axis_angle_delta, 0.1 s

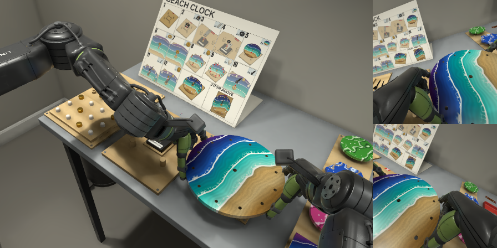R 588 -219 72, -14 31 -94, 91 42 1, 73, tips 14 -14 122, 14 105 124, 6 44 75, -10 40 67, -21 39 59. L 503 -43 71, 15 -30 -94, -89 -45 0, 72, tips 13 13 122, 15 -106 123, 7 -43 74, -10 -40 66, -21 -39 60. Base. Camera 204 -349 571, 48 56 -68, 79 -61 6

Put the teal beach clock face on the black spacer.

right position: -1.8 2.3 0.4; rotation: 0.06 0.10 -0.99 5.1; gripper: 5.8; thumb: 0.6 0.6 0.2; index: 0.6 -0.3 0.1; middle: 0.0 0.0 0.0; ring: 0.0 0.0 0.0; little: 0.0 0.0 0.0
left position: 0.6 2.1 0.5; rotation: -0.02 0.03 -1.00 6.3; gripper: 5.7; thumb: 1.1 -0.4 0.1; index: 0.3 0.5 0.2; middle: 0.0 0.0 0.0; ring: 0.0 0.0 -0.1; little: 0.0 0.0 0.0
base: 0.0 0.0 0.0
